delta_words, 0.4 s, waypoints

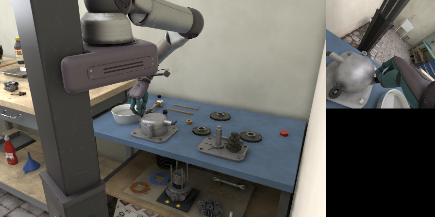R -107 486 1136, -1 100 -1, -52 -1 -85, 0, tips 31 57 114, 23 55 124, 1 52 123, -10 43 56, -22 42 51. Base. Camera 572, -1 38 92, 100 1 0

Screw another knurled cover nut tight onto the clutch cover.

R right 5 up 3 away 4 tipaway 1t488479510i500503503m505505502r501496508l501497506 B500501500
